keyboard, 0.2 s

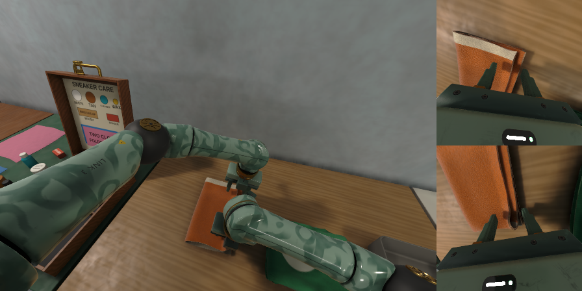R 30 546 230, -12 96 24, 96 17 -24, 52. L 68 547 390, -16 98 10, 96 18 -23, 52. Base. Head 17 40. Camera 591, 0 65 76, 100 0 0

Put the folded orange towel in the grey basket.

R> f6 w1 L> a1 f6
